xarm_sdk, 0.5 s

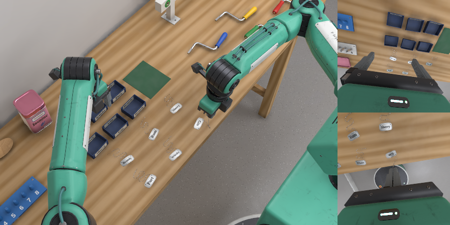R 452 -130 918, 9 -1 -100, 0 -100 1, 0. L 680 135 1002, 0 0 -100, 0 -100 0, 110. Camera 116 483 2043, 33 -40 -85, -78 -63 0
right.set_servo_cartesian([452.4, -130.2, 917.6, 179.6, -4.9, 0.2])
right.set_gripper_position(3)
left.set_servo_cartesian([679.8, 134.5, 1002.2, -179.9, 0.1, 0.0])
left.set_gripper_position(850)

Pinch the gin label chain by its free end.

right.set_servo_cartesian([478.4, -128.5, 1021.4, 179.5, -0.2, 0.1])
right.set_gripper_position(25)
left.set_servo_cartesian([679.6, 139.5, 1002.4, -180.0, 0.1, 0.0])
